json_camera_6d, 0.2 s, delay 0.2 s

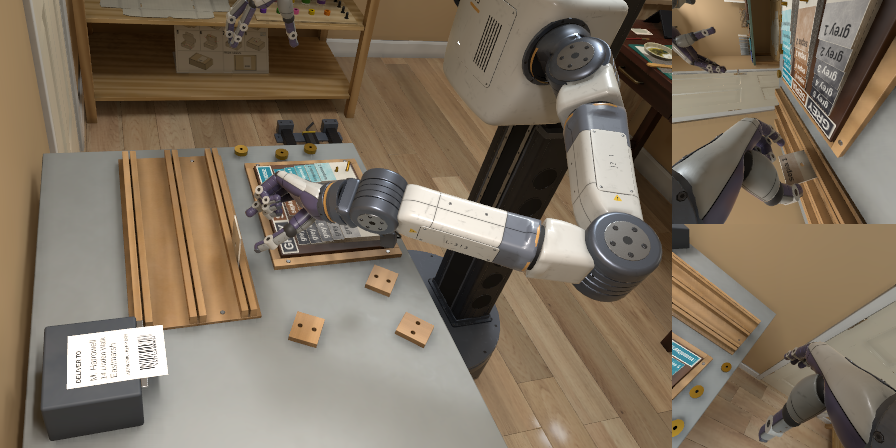R -137 -350 1154, -17 73 67, -94 8 -33, 96, tips 15 -12 123, 21 106 124, 4 106 125, -13 107 122, -28 104 102. L -124 5 955, -84 52 19, 27 69 -68, 42, tips 15 -8 125, 15 -86 126, 6 -44 74, -10 -40 66, -21 -39 59. Camera 731, 17 -73 -67
{"right": {"position": [-0.137, -0.350, 1.154], "rotation": [0.294, 0.683, -0.668, -0.941, 0.083, -0.329], "gripper": 0.096, "thumb": [0.015, -0.012, 0.123], "index": [0.021, 0.106, 0.124], "middle": [0.004, 0.106, 0.125], "ring": [-0.013, 0.107, 0.122], "little": [-0.028, 0.104, 0.102]}, "left": {"position": [-0.124, 0.005, 0.955], "rotation": [0.479, 0.514, 0.711, 0.270, 0.685, -0.677], "gripper": 0.042, "thumb": [0.015, -0.008, 0.125], "index": [0.015, -0.086, 0.126], "middle": [0.006, -0.044, 0.074], "ring": [-0.010, -0.040, 0.066], "little": [-0.021, -0.039, 0.059]}}

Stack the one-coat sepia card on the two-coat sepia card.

{"right": {"position": [-0.138, -0.350, 1.153], "rotation": [0.294, 0.683, -0.668, -0.941, 0.083, -0.329], "gripper": 0.096, "thumb": [0.015, -0.012, 0.123], "index": [0.021, 0.106, 0.124], "middle": [0.004, 0.106, 0.125], "ring": [-0.013, 0.107, 0.122], "little": [-0.028, 0.104, 0.102]}, "left": {"position": [-0.144, 0.017, 0.961], "rotation": [0.480, 0.514, 0.711, 0.270, 0.685, -0.677], "gripper": 0.042, "thumb": [0.015, -0.007, 0.125], "index": [0.015, -0.086, 0.126], "middle": [0.006, -0.044, 0.074], "ring": [-0.010, -0.040, 0.065], "little": [-0.021, -0.039, 0.058]}}
